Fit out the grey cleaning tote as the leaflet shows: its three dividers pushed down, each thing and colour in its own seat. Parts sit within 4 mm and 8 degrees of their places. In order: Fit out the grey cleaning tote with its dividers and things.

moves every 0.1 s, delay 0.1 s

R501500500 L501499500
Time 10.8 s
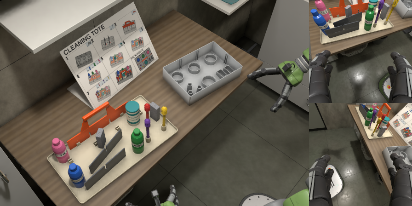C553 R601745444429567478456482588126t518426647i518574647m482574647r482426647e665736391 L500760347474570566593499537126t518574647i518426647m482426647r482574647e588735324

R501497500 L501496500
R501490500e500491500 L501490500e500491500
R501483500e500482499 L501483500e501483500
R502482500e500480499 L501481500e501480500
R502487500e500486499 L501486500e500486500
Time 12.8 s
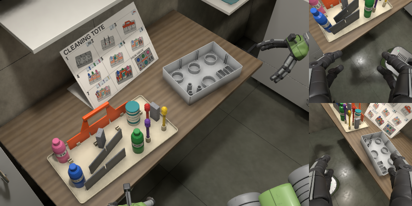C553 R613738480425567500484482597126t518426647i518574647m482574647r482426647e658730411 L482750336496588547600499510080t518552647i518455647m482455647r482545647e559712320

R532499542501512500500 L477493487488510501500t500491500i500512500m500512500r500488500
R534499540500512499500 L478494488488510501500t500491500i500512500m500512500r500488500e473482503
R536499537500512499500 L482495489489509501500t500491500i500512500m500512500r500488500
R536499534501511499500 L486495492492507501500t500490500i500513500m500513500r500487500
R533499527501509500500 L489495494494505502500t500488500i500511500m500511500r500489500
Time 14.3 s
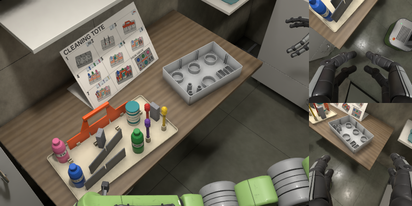C553 R640738509429567522514482597126t518426647i518574647m482574647r482426647e663730430 L469747328503597526599500489022t518519647i518482646m482482646r482518646e543700321

L503498499
hold
hold
hold
L501499500 B503499498
B510496493
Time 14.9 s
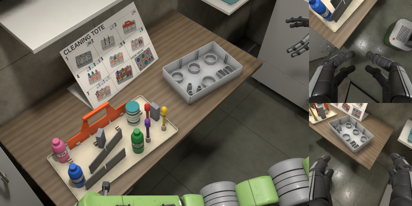C553 R640738509429567522514482597126t518426647i518574647m482574647r482426647e662729430 L470747328503597526599500489023t518519646i518481646m482481646r482519646e543700322

R501500500 B520493486
B531489479
B540485472
R497503506 B546482468
B550481465
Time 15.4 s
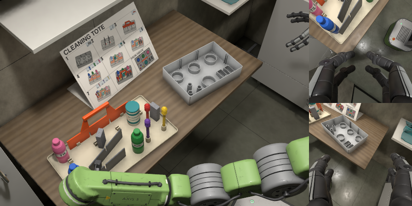C553 R641737521431567528521482596126t518426647i518574647m482574647r482426647e657729443 L458747353505596526598500482023t518519646i518481646m482481646r482519646e528700345

B551481464
B549481465
B545483468
B539485473
B530489479
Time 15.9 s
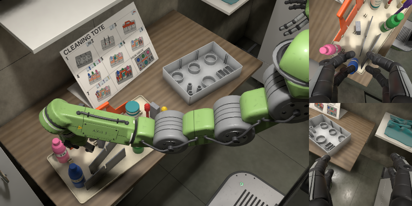C553 R643738544435567536533482593126t518426647i518574647m482574647r482426647e650729463 L440747400508597524595500470023t518519646i518481646m482481646r482519646e511700381

B520493486
B510497493
hold
hold
hold
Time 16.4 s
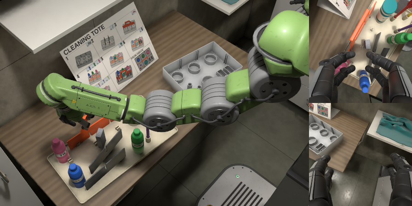C553 R645738550436567538536482592126t518426647i518574647m482574647r482426647e649729467 L437747413509597524594500466023t518519646i518481646m482481646r482519646e508700389

hold
hold
hold
hold
hold
